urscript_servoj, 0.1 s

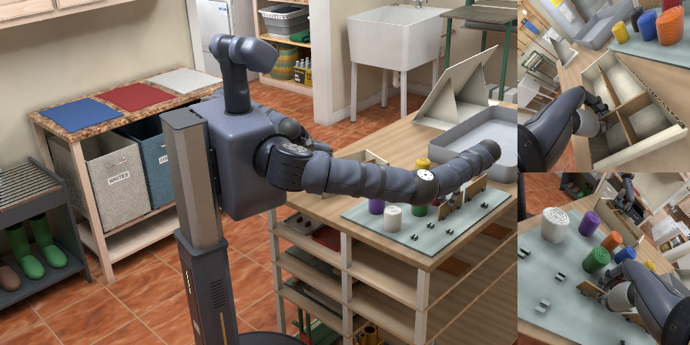R joints 72 31 -67 48 107 -88 -90, 618 -226 60, 0 0 -100, -23 97 0, 2, tips 15 37 124, 24 54 126, 7 53 126, -10 41 66, -21 39 60. L joints 69 63 -93 134 28 -69 80, 450 198 51, 6 -2 -100, -100 6 -6, 5, tips 15 -37 125, 23 -58 126, 6 -58 126, -10 -43 56, -22 -42 51. Torso joints 673. Base. Camera -542 -1297 973, 39 80 -45, 87 -48 -9
servoj([1.2519, 0.5450, -1.1779, 0.8370, 1.8652, -1.5429, -1.5748]) # right
rq_move(250) # right
set_thumb([0.015, 0.037, 0.124]) # right
set_index([0.024, 0.054, 0.126]) # right
set_middle([0.007, 0.053, 0.126]) # right
set_ring([-0.010, 0.041, 0.066]) # right
set_little([-0.021, 0.039, 0.060]) # right
servoj([1.2120, 1.0962, -1.6256, 2.3354, 0.4856, -1.2111, 1.4025]) # left
rq_move(241) # left
set_thumb([0.015, -0.037, 0.125]) # left
set_index([0.023, -0.058, 0.126]) # left
set_middle([0.006, -0.058, 0.126]) # left
set_ring([-0.010, -0.043, 0.056]) # left
set_little([-0.022, -0.042, 0.051]) # left
set_torso([0.673])
set_base([0.000, 0.000, 0.0000])

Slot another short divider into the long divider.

servoj([1.2520, 0.5440, -1.1780, 0.8343, 1.8650, -1.5431, -1.5764]) # right
rq_move(255) # right
set_thumb([0.015, 0.041, 0.122]) # right
set_index([0.023, 0.053, 0.125]) # right
set_middle([0.006, 0.051, 0.124]) # right
set_ring([-0.010, 0.041, 0.065]) # right
set_little([-0.021, 0.040, 0.060]) # right
rq_move(212) # left
set_thumb([0.015, -0.031, 0.125]) # left
set_index([0.024, -0.063, 0.126]) # left
set_middle([0.006, -0.062, 0.126]) # left
set_ring([-0.010, -0.039, 0.060]) # left
set_little([-0.021, -0.040, 0.056]) # left
set_base([0.000, 0.000, 0.0002])
